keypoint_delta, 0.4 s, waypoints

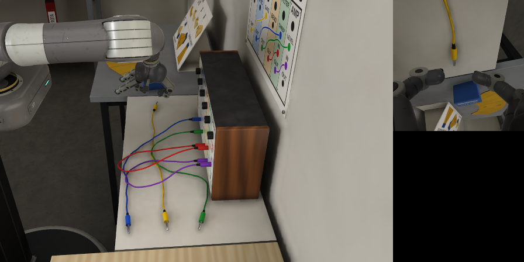R -147 751 1338, -4 92 38, -98 -10 15, 42, tips 0 -34 158, 30 125 157, 0 32 160, -30 125 157. Camera 835, 2 57 82, 100 -3 0

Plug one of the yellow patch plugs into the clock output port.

R505517501493500502501500498t500500500i500500500m500501500r500500500
